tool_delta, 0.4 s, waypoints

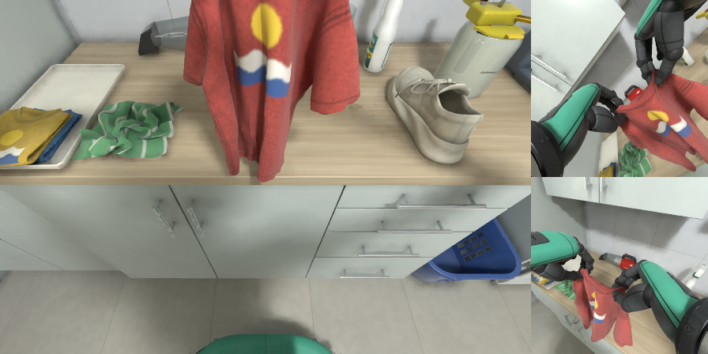R 54 68 311, -57 82 7, -21 -23 95, 0, tips 16 44 122, 24 57 125, 6 54 123, -11 43 56, -22 42 51. L -49 65 307, -10 89 44, -16 43 -89, 0, tips 17 -45 122, 23 -62 124, 6 -55 126, -10 -43 56, -22 -42 51. Base. Head 0 46. Camera 1292, 0 80 60, 100 0 0

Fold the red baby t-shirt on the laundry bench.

R501501501500500500501t501512495i498491497m500496498r500500500l500500500 L499500501500500500500t500486494i499505498m500510495r500500500l500500500 B500500500
